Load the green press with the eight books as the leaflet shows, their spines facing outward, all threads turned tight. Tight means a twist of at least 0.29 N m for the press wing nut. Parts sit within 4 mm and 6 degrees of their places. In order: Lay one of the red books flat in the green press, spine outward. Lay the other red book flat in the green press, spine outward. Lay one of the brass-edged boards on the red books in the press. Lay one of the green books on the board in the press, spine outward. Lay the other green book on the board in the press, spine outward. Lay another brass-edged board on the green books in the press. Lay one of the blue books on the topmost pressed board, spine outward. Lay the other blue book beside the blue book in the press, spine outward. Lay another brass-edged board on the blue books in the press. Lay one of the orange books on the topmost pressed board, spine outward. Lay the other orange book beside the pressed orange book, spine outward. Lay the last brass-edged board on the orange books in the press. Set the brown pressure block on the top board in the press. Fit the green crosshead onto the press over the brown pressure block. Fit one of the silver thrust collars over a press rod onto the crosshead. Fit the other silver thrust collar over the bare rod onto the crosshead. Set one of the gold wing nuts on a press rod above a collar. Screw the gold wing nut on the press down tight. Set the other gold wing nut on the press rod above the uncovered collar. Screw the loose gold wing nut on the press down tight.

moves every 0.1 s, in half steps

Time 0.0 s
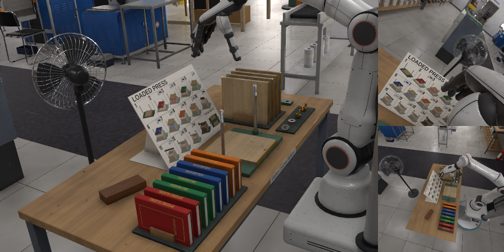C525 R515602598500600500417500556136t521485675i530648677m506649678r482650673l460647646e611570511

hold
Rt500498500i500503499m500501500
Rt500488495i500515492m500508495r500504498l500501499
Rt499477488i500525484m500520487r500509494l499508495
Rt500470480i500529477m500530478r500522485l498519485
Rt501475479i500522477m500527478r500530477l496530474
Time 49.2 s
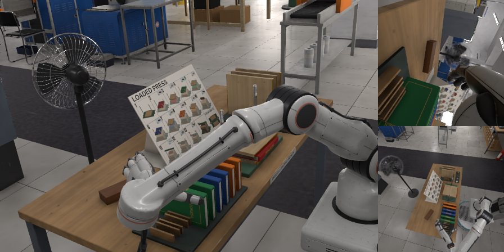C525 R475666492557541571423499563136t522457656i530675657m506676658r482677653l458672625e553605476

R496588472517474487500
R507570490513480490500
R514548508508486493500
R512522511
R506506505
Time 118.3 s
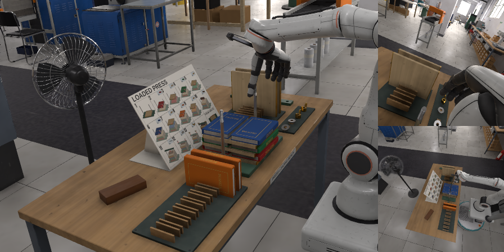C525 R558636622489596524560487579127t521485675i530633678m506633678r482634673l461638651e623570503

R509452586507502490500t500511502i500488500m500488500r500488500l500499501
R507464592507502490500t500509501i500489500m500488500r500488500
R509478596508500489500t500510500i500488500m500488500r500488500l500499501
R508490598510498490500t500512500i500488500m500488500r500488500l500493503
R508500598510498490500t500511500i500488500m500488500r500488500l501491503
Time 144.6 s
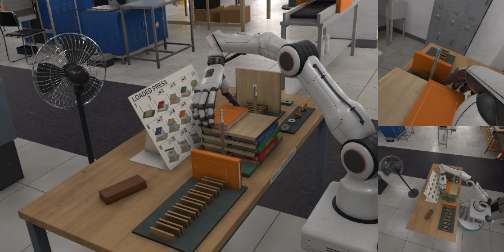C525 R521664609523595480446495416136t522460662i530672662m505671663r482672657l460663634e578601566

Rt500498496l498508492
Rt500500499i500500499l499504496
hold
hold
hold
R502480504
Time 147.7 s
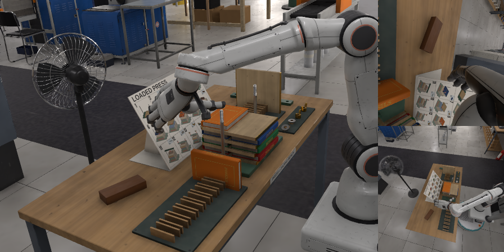C525 R492641552539558572409536521136t521457657i530675657m505676658r482676653l458672625e598571509

R514576441531516508500
R520580445530516510500
R526588452530516510500
R530592460532514511500
R534594468530516513500
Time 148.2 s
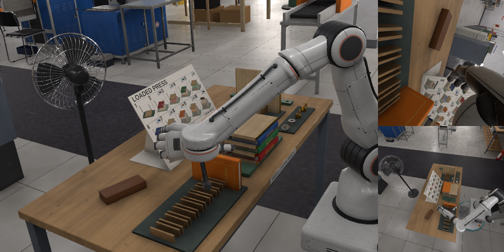C525 R497663537545539580411516542136t521457657i530675657m505676658r482676653l458672625e585576500

R538592476525516513500
R534576491520512510500
R529552504514510505500
R517526507506506502500
R506506505
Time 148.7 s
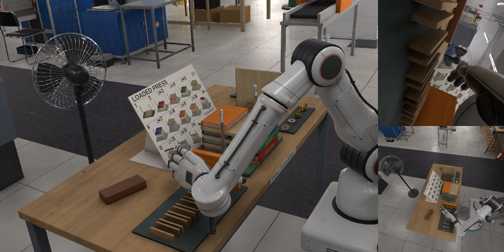C525 R505679535549530582415499552136t521457657i530675657m505676658r482676653l458672625e572583493

hold
hold
hold
hold
R503500502
R502500504
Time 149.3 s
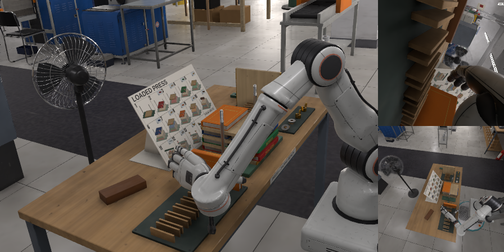C525 R505680535550530581415500552136t521457657i530675657m505676658r482676653l458672625e572583493

hold
hold
hold
R513504517
R521510533500502500500
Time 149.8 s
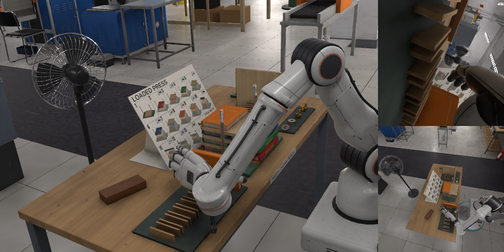C525 R506680538550530581415500552136t521457657i530675657m505676658r482676653l458672625e572583494

R524512542
R520512537
R513506522
R507500508
hold
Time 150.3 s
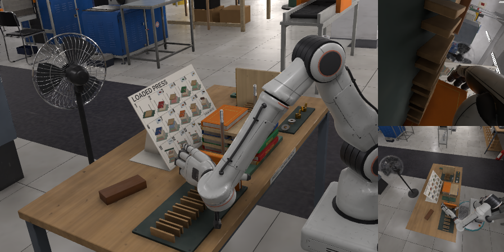C525 R510682544551530581415500553136t521457657i530675657m505676658r482676653l458672625e573582496

hold
Rt500501502i500498502m500497502r500497503l501496504
Rt500510507i500492508m500492508r500491508l502491509
Rt500513509i500488510m500488510r500487510l501488511
Ri500487510m500488510r500487510l501489510
Rt500503503i500498501m500487509r500498502l500495504
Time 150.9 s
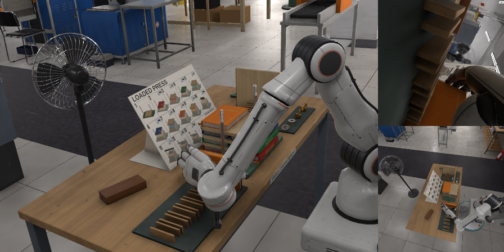C525 R509682544550530581415500553136t521466664i530666666m505666667r482666663l460660637e573582496

Rt500504503i500495502m500498499r501498501
Rt500514505i500489503m501497497r501496501l500501499
Rt501526509i499482506m501494498r500494502
hold
Rt500527509i499479508m500488505r500495502l500497502
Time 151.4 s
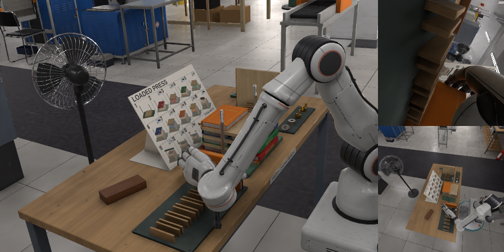C525 R510682544550530581415500553136t522471667i530663667m506664667r482663664l460659637e573581496

Rt499530508i500478508m500487505l500495504
Rt499531508i500478509l500495504
R503500502500502500500r500495502
hold
hold
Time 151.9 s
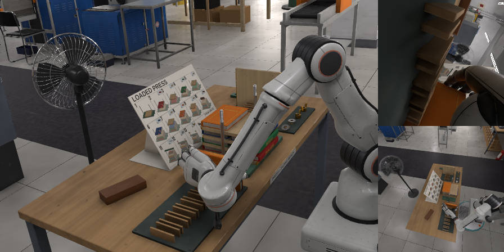C525 R509682543550530582415500552136t522471667i530662669m505662669r482663664l460653642e573581496

hold
R505496504
R505476504t498530508i500479507r500494502
R506452505499504502500
R505428504498508509500t493530507
